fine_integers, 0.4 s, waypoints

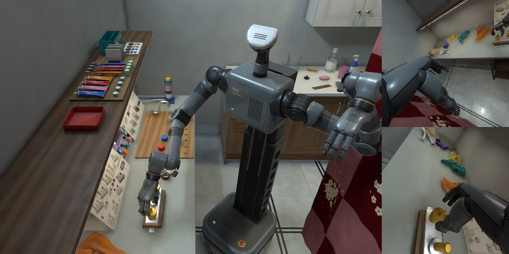R 670 -87 118, 0 1 -100, 96 28 0, 56, tips 17 10 124, 27 83 125, 6 83 124, -13 40 67. L 266 441 545, 0 0 -100, -100 0 0, 96, tips 17 13 122, 29 -106 123, 6 -107 125, -18 -107 121. Base. Camera 1124 593 1158, -58 -56 -60, -69 72 0
66976,-8734,11811,-18805,-25093,-142,5648,1695,1025,12367,2689,8339,12463,560,8307,12428,-1308,3996,6657,26616,44118,54464,22204,-22190,35,9600,1692,1269,12195,2906,-10599,12348,560,-10691,12459,-1799,-10701,12100,0,0,0

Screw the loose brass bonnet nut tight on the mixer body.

67045,-8918,8535,-18806,-25093,-140,5659,1677,963,12371,2685,8401,12468,560,8295,12424,-1321,3995,6667,26619,44118,54462,22205,-22191,33,9600,1692,1269,12195,2906,-10598,12349,560,-10689,12459,-1799,-10703,12099,1,0,-3
